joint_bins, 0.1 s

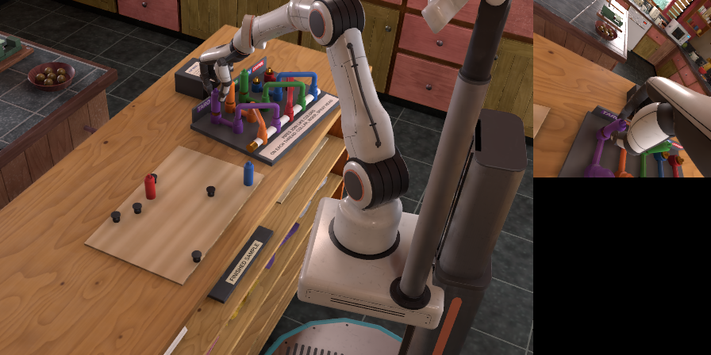R joints 47 31 94 24 24 -49, 575 -475 120, 0 -1 -100, 87 -50 0, 11, tips 22 44 177, 23 88 178, 10 63 99, -14 59 88, -30 57 80. Torso joints 575. Base. Camera 83 1125 1234, 15 -74 -65, -97 -23 5

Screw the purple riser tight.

128 128 128 128 128 128 24 128 125 128 128 130 128 128 128 128 128 128 128 128 128 128 128 128 128 128
